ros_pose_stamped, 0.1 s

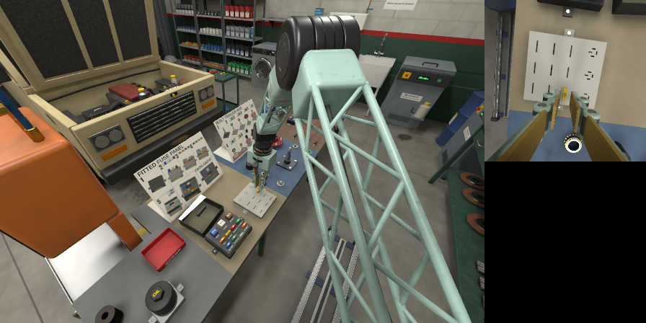R 662 599 79, 0 0 -100, -1 100 0, 21. Camera 47 260 871, 60 44 -67, 59 -80 0
pose: {position: {x: 0.6621, y: 0.5989, z: 0.0790}, orientation: {x: 0.005, y: -1.000, z: -0.001, w: 0.002}}
gripper: {position: 0.0213}

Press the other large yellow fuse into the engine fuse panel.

pose: {position: {x: 0.6609, y: 0.5981, z: 0.0783}, orientation: {x: 0.004, y: -1.000, z: 0.001, w: 0.000}}
